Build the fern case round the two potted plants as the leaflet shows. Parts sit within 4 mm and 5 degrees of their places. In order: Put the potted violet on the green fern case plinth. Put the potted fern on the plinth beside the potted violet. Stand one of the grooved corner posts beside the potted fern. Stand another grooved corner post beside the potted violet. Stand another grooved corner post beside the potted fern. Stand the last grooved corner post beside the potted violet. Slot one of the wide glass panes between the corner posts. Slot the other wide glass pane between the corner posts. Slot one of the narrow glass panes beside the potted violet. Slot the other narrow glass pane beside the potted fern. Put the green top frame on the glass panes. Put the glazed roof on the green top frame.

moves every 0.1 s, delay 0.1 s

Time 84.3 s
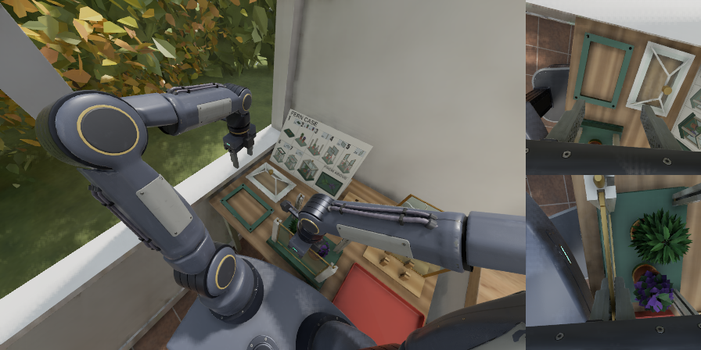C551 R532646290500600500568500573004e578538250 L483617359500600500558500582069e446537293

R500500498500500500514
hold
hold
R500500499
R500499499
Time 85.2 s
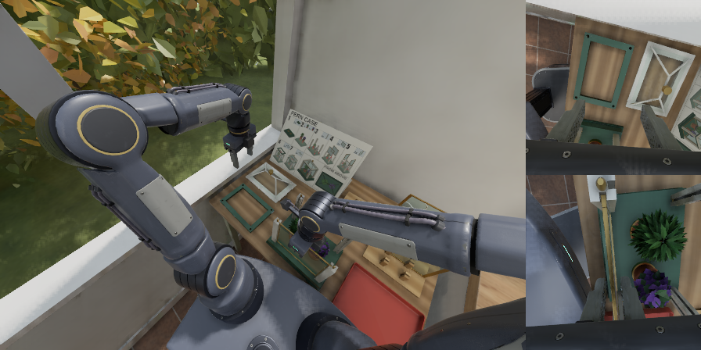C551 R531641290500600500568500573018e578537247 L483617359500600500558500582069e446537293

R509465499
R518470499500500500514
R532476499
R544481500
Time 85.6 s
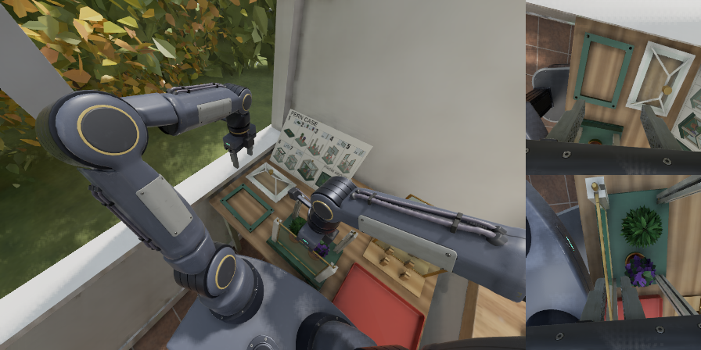C551 R539629290500600500568500573018e582535235 L483617359500600500558500582069e446537293

R552486500
R555490499
R556493499
R556495500
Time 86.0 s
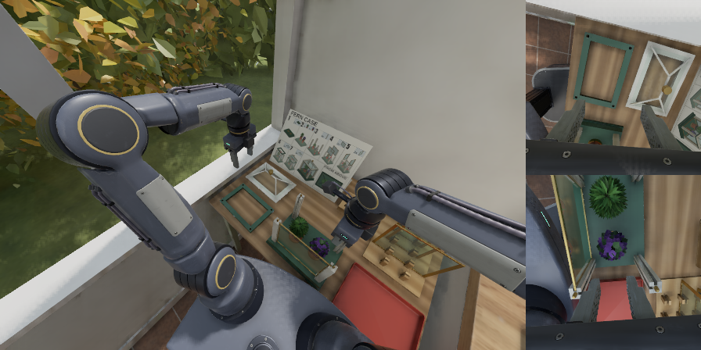C551 R560624291499600500568500573032e585535222 L483617359500600500558500582069e446537293

R556497500
R555499499499500499500
R556500499
R556502500
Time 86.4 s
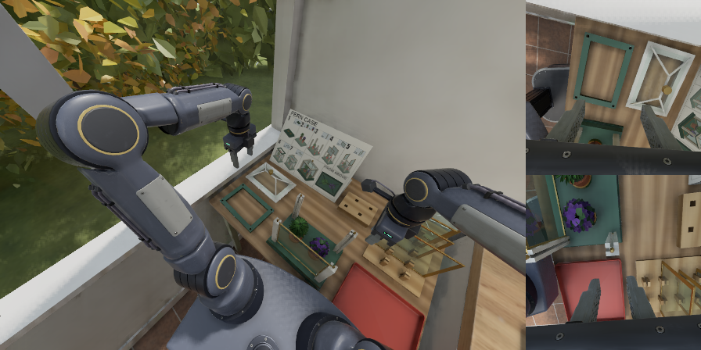C551 R587624291500600499568501573032e586536219 L483617359500600500558500582069e446537293

R556504500500500500500
R555505500
R555507500
R554509500
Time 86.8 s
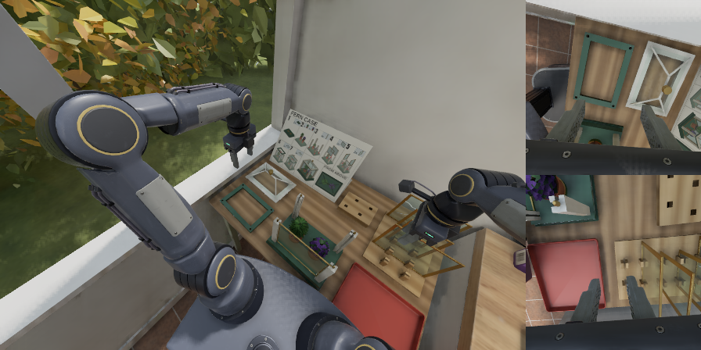C551 R607626291499600499568502573032e590537222 L483617359500600500558500582069e446537293

R553512500
R551516500
R539519499
R528521499
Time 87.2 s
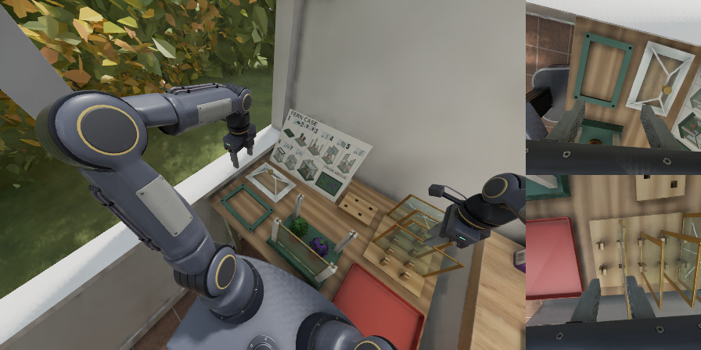C551 R627632291499600499568502573032e596541228 L483617359500600500558500582069e445537293

R515519499
R505515500
R499508499
hold
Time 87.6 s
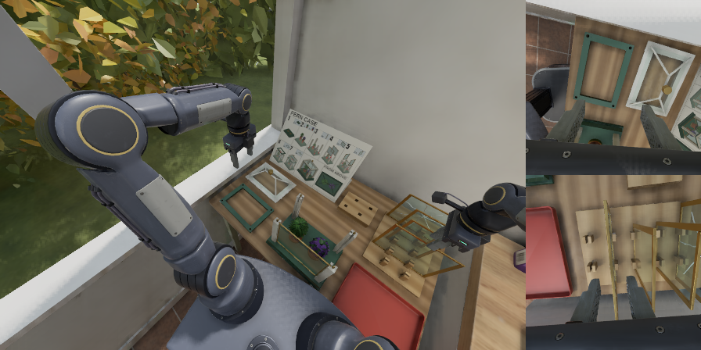C551 R631639291499600499568501573032e599543231 L483617359500600500558500582069e445537293

hold
R500499500
R500500500
R499505500
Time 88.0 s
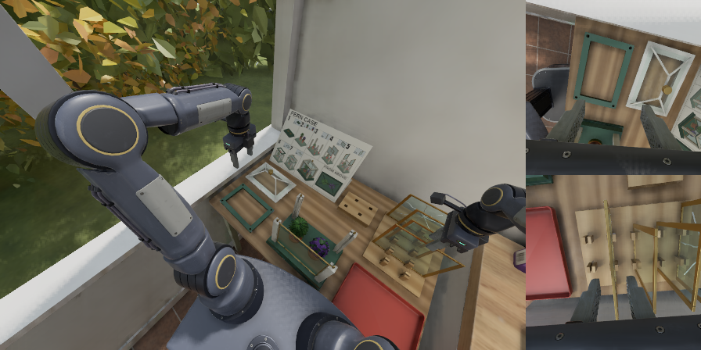C551 R631639292499600499568501573032e600543231 L483617359500600500558500582069e445537293

R498512500
R499522500
R499528499
R499526499500500501500
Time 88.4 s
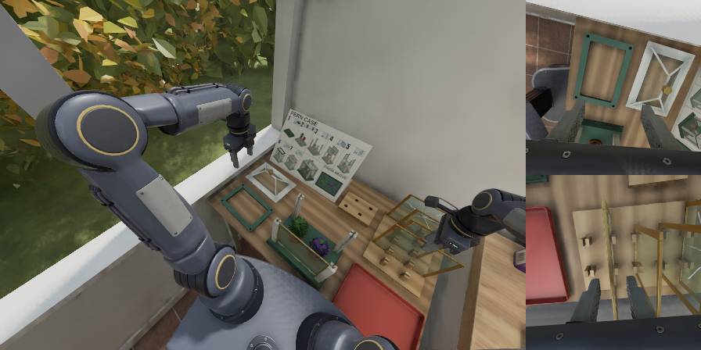C551 R631647292499600499568501573032e602545234 L483617359500600500558500582069e445537293

R499518499
R499509499500500500500
hold
hold
